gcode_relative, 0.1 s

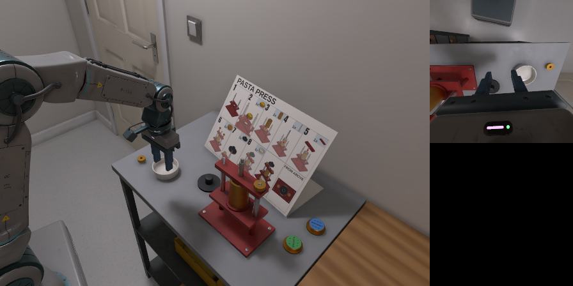R 474 152 1019, -2 -1 -100, -26 97 -1, 43. Camera 240 -465 1641, 43 63 -65, 84 -55 2

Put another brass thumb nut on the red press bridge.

G91 G1 X-0.8 Y20.6 Z-11.2 A0.1 B-0.2 C9.4 S42.7
